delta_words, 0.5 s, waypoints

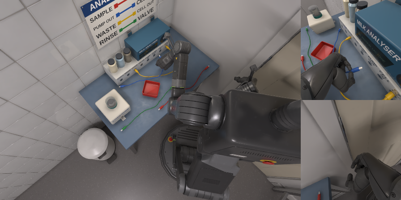R 511 827 475, -18 71 68, 98 17 8, 9, tips 17 30 106, 18 64 107, 6 44 74, -10 40 66, -22 39 60. L 84 896 628, 3 86 50, 79 -33 52, 0, tips 17 -37 106, 19 -53 108, 6 -45 62, -10 -42 56, -22 -41 51. Base. Camera 958, 1 93 38, 100 -1 0

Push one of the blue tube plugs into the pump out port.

R right 0 tipaway 0 open 1t500500500i500500500m500500500r500500499l500500500 L left 3 down 32 away 21 tipnear 2 ccw 11 tipright 2 open 1t502492496i502508495m500501500r500500500l500500500 B500500500
